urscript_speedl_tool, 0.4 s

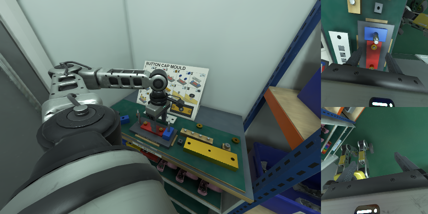R 294 198 -257, 0 100 0, 53 0 -85, 110. L -6 344 352, 0 100 0, -57 0 -82, 67. Base. Head 58 35. Camera 1251, 0 58 82, 100 0 0

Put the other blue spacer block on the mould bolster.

speedl(in_tool([0.000, 0.000, 0.000, 0.00, 0.00, 0.00]), a=5) # right
rq_move(0) # right
speedl(in_tool([-0.286, 0.056, 0.016, -0.01, 0.00, 0.72]), a=5) # left
rq_move(89) # left
set_base([0.000, 0.000, 0.000])
set_head([0.00, 0.00])
